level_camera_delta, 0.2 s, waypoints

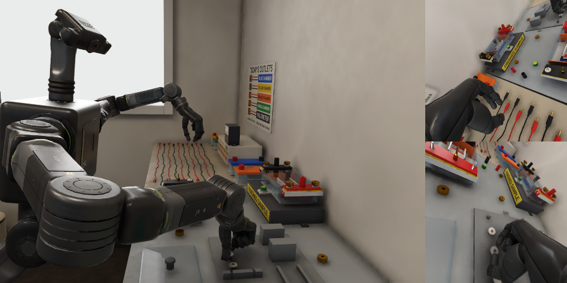R 56 427 713, 0 100 0, 40 0 92, 9, tips 17 30 106, 18 64 108, 6 44 74, -10 41 66, -21 39 60. L -83 250 1334, 0 100 0, -92 0 39, 15, tips 15 -32 124, 24 -62 126, 6 -62 125, -10 -40 66, -22 -39 60. Base. Camera 442, 0 19 98, 100 -3 0

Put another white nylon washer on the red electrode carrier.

R500502500500500500497t500501500i500496500m500500500r500500499l500500500 L500500500500500500501t500500500i500500500m500500500r500500500l500500499 B500500500
